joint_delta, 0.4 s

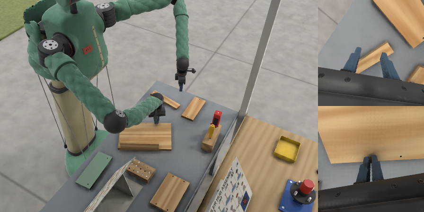R joints 79 19 -118 108 -112 65 148, 573 62 42, 0 0 -100, -78 -62 0, 6. L joints 95 63 -128 120 74 -60 -90, 598 363 131, 1 -1 -100, 50 -87 1, 45. Torso joints 851. Base. Camera 1259 -1173 1612, -34 62 -71, 87 49 2

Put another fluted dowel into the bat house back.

R501500501500503501498517 L500501500500501500499474 B500500500
